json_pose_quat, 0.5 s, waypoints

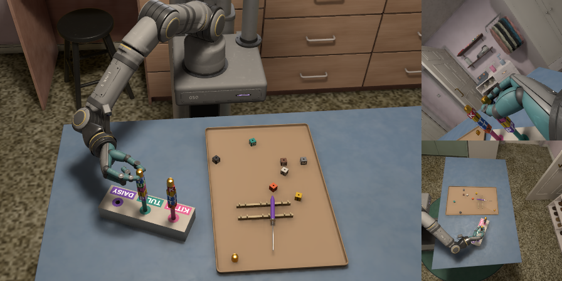R 625 -190 1013, 43 90 -6, 90 -43 0, 5, tips 13 27 104, 13 53 105, 6 36 62. Base. Camera 1356 -87 1852, -70 6 -71, 8 100 0
{"arm": {"position": [0.625, -0.190, 1.013], "rotation": [0.369, -0.615, -0.387, -0.580], "gripper": 0.005, "thumb": [0.013, 0.027, 0.104], "index": [0.013, 0.053, 0.105], "middle": [0.006, 0.036, 0.062]}, "base": [0.000, 0.000, 0.000]}

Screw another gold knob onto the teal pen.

{"arm": {"position": [0.623, -0.186, 1.015], "rotation": [0.119, -0.713, -0.128, -0.679], "gripper": 0.000, "thumb": [0.013, 0.036, 0.101], "index": [0.014, 0.043, 0.102], "middle": [0.006, 0.036, 0.058]}}
